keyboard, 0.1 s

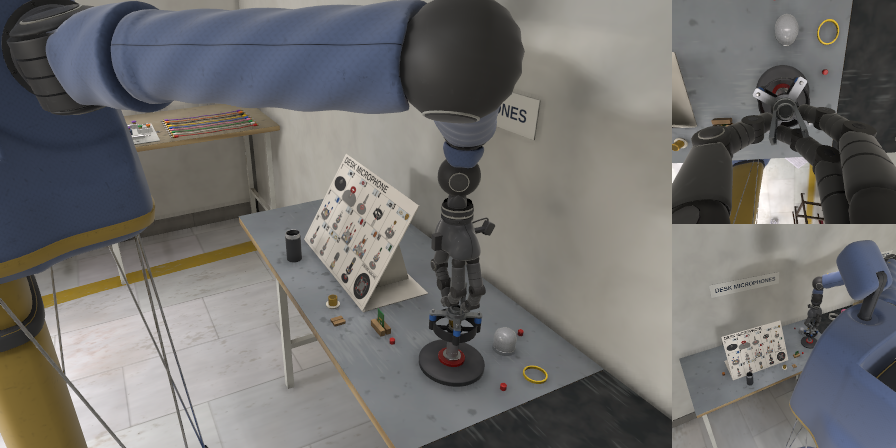R 222 623 889, 3 100 -3, 33 -4 -94, 13, tips 0 -23 175, 15 27 178, -15 -3 173. Base. Camera 797, -1 45 89, 100 3 0

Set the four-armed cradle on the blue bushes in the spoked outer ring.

> f1 x13
